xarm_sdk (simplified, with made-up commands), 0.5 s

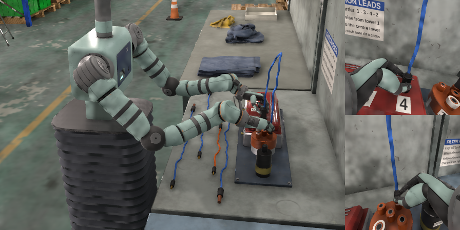R 661 -52 963, 49 59 -64, 81 -57 10, 4, tips 15 28 104, 13 51 105, 5 38 52. L 640 116 954, 36 -74 -57, -90 -43 -2, 9, tips 13 -25 104, 13 -55 106, 5 -38 52. Base. Camera 575 -1479 1729, -18 88 -45, 98 18 -4
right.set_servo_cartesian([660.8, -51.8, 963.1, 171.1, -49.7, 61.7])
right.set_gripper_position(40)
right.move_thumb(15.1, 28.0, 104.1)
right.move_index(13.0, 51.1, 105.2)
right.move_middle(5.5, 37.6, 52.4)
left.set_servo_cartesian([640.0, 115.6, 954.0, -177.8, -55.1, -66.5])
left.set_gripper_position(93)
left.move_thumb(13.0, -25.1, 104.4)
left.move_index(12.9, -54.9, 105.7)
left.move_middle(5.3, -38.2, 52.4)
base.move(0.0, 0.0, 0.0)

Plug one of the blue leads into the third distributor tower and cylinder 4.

right.set_servo_cartesian([660.5, -51.7, 963.4, 171.2, -49.7, 61.6])
right.set_gripper_position(145)
right.move_thumb(14.7, 21.0, 104.1)
right.move_index(12.9, 57.6, 104.9)
right.move_middle(5.5, 36.6, 58.0)
left.set_servo_cartesian([639.7, 115.6, 954.3, -177.8, -55.0, -66.6])
left.set_gripper_position(213)
left.move_thumb(12.7, -16.9, 103.9)
left.move_index(12.7, -62.0, 104.9)
left.move_middle(5.3, -36.6, 58.1)
base.move(0.1, 0.1, 0.0)
